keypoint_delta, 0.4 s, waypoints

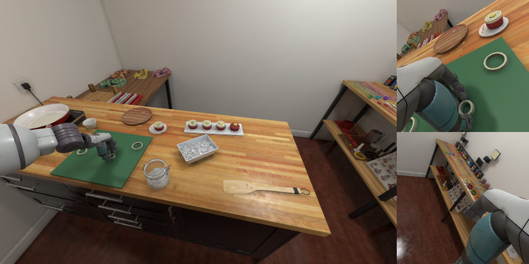R 644 218 147, 0 100 0, 85 0 53, 119, tips 21 -14 152, 30 130 154, 6 130 155. L -445 595 507, -1 100 -1, 3 -1 -100, 26, tips 22 -33 153, 30 -83 154, 6 -76 154. Base. Head 12 41. Camera 1525, 0 66 75, 100 0 0

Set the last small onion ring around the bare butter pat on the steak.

R500500500t500500500 L509459503500500516500500484t500496499i500502499m500503499 B500500500
